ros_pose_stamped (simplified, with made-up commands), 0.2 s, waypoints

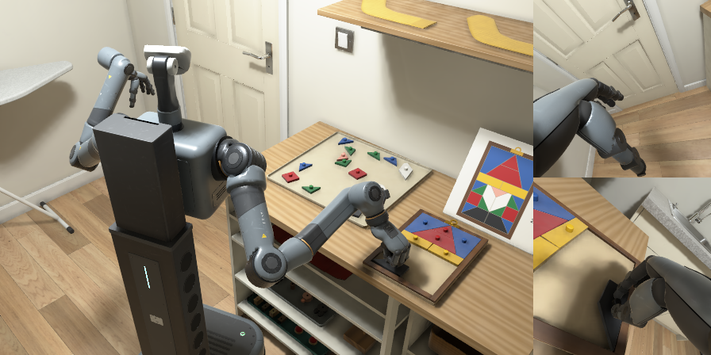R 136 -644 43, 1 1 -100, -39 -92 -1, 1, tips 17 33 123, 24 58 125, 6 44 70, -13 41 62. L 451 426 228, 0 0 -100, -100 0 0, 96, tips 17 13 122, 29 -106 123, 6 -107 125, -18 -107 121. Base. Camera -999 -796 1105, 74 36 -57, 42 -91 -3
right_pose: {position: {x: 0.1357, y: -0.6445, z: 0.0428}, orientation: {x: -0.980, y: 0.197, z: -0.003, w: 0.005}}
right_gripper: {position: 0.0014}
right_thumb: {thumb_x: 0.0171, thumb_y: 0.0330, thumb_z: 0.1234}
right_index: {index_x: 0.0245, index_y: 0.0580, index_z: 0.1247}
right_middle: {middle_x: 0.0056, middle_y: 0.0437, middle_z: 0.0696}
right_ring: {ring_x: -0.0133, ring_y: 0.0411, ring_z: 0.0620}
left_pose: {position: {x: 0.4506, y: 0.4259, z: 0.2281}, orientation: {x: 0.707, y: -0.707, z: 0.000, w: 0.000}}
left_gripper: {position: 0.0960}
left_thumb: {thumb_x: 0.0169, thumb_y: 0.0126, thumb_z: 0.1220}
left_index: {index_x: 0.0291, index_y: -0.1060, index_z: 0.1235}
left_middle: {middle_x: 0.0056, middle_y: -0.1069, middle_z: 0.1246}
left_ring: {ring_x: -0.0180, ring_y: -0.1070, ring_z: 0.1210}
base: {forward: 0.0000, left: 0.0000, turn_left: 0.000}

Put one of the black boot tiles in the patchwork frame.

right_pose: {position: {x: 0.1351, y: -0.6419, z: 0.0411}, orientation: {x: -0.980, y: 0.197, z: -0.003, w: 0.005}}
right_gripper: {position: 0.0000}
right_thumb: {thumb_x: 0.0177, thumb_y: 0.0364, thumb_z: 0.1229}
right_index: {index_x: 0.0245, index_y: 0.0543, index_z: 0.1235}
right_middle: {middle_x: 0.0056, middle_y: 0.0437, middle_z: 0.0695}
right_ring: {ring_x: -0.0132, ring_y: 0.0412, ring_z: 0.0619}
left_pose: {position: {x: 0.4506, y: 0.4261, z: 0.2280}, orientation: {x: 0.707, y: -0.707, z: 0.000, w: 0.000}}
